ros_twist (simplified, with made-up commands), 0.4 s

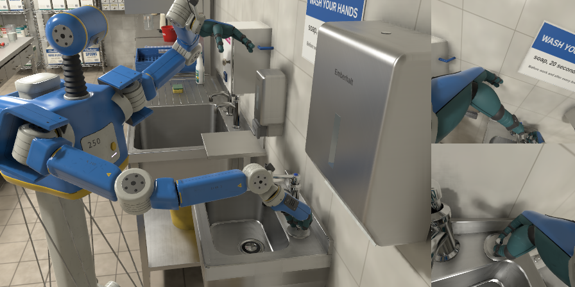R 781 61 1010, 3 37 -93, 100 -8 0, 6, tips 15 32 124, 17 62 125, 6 44 66. L 489 264 1462, 72 -46 -51, -51 -86 5, 96, tips 15 12 123, 21 -106 124, 4 -106 125. Base. Camera 959 -894 1734, -38 82 -44, 91 42 0

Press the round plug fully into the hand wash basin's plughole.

right_twist: {linear: {x: -0.167, y: -0.057, z: 0.024}, angular: {x: 0.01, y: -0.01, z: -0.44}}
right_gripper: {position: 0.000}
right_thumb: {thumb_x: 0.000, thumb_y: 0.000, thumb_z: 0.000}
right_index: {index_x: 0.000, index_y: 0.000, index_z: 0.000}
right_middle: {middle_x: 0.000, middle_y: 0.000, middle_z: -0.006}
left_twist: {linear: {x: 0.000, y: 0.000, z: 0.000}, angular: {x: 0.00, y: 0.00, z: 0.00}}
left_gripper: {position: 0.096}
left_thumb: {thumb_x: 0.000, thumb_y: 0.000, thumb_z: 0.000}
left_index: {index_x: 0.000, index_y: 0.000, index_z: 0.000}
left_middle: {middle_x: 0.000, middle_y: 0.000, middle_z: 0.000}
cmd_vel: {linear: {x: 0.000, y: 0.000}, angular: {z: 0.000}}
